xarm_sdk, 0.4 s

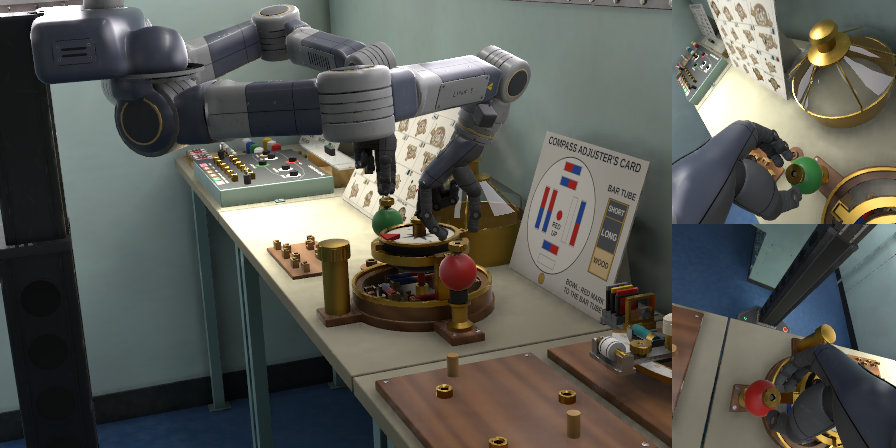R 500 -252 178, 19 -9 -98, -88 43 -21, 31, tips 15 24 125, 24 70 125, 6 70 126, -10 40 66, -22 39 60. L 495 63 174, -7 -20 -98, -31 -93 21, 33, tips 15 -23 125, 24 -70 125, 6 -71 126, -10 -40 66, -21 -39 60. Base. Camera -53 -1599 588, 25 93 -26, 96 -28 -6
right.set_servo_cartesian([500.4, -252.2, 177.6, -168.0, 0.3, -116.2])
right.set_gripper_position(272)
right.move_thumb(15.1, 24.2, 124.6)
right.move_index(23.8, 70.1, 125.3)
right.move_middle(6.4, 69.7, 125.7)
right.move_ring(-9.8, 40.1, 66.0)
right.move_little(-21.6, 39.3, 59.8)
left.set_servo_cartesian([494.9, 62.9, 174.5, 168.0, 0.1, -18.8])
left.set_gripper_position(289)
left.move_thumb(15.4, -22.9, 124.6)
left.move_index(24.2, -70.3, 125.4)
left.move_middle(6.2, -70.7, 125.8)
left.move_ring(-9.9, -40.0, 65.7)
left.move_little(-21.0, -39.0, 59.6)
base.move(0.0, 0.0, 0.0)

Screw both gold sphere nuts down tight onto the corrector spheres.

right.set_servo_cartesian([499.8, -253.6, 159.7, -168.0, 0.2, -116.2])
right.set_gripper_position(271)
right.move_thumb(15.2, 24.1, 124.7)
right.move_index(23.8, 70.1, 126.0)
right.move_middle(6.4, 69.6, 125.8)
right.move_little(-21.4, 39.3, 59.9)
left.set_servo_cartesian([495.2, 62.3, 158.5, 167.8, -0.3, -18.8])
left.set_gripper_position(277)
left.move_thumb(15.4, -23.9, 124.6)
left.move_middle(6.2, -70.2, 125.8)
left.move_ring(-9.9, -40.1, 65.8)
left.move_little(-20.7, -38.9, 59.5)
base.move(0.1, 0.1, 0.0)
